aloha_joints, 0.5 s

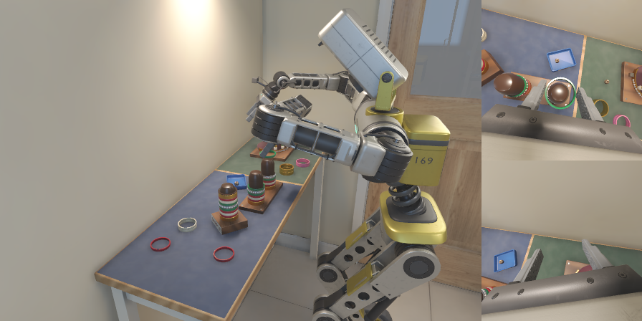R joints 114 76 -107 101 -94 55 15, 540 -379 195, 65 13 -74, 21 -98 1, 76. L joints 105 4 -94 109 70 -86 -83, 404 -83 161, 55 -10 -83, -18 -98 0, 59. Torso joints 336. Base. Camera 190 1043 640, 24 -88 -41, -97 -25 -3
[1.833, 0.064, -1.633, 1.896, 1.214, -1.496, -1.453, 0.53, 1.987, 1.329, -1.859, 1.761, -1.635, 0.956, 0.264, 0.69, 0.336, 0.000, 0.000, 0.000]

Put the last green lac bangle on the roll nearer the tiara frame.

[1.747, 0.048, -1.730, 1.910, 1.095, -1.448, -1.389, 0.51, 1.987, 1.329, -1.859, 1.761, -1.635, 0.956, 0.264, 0.69, 0.336, 0.000, 0.000, 0.000]
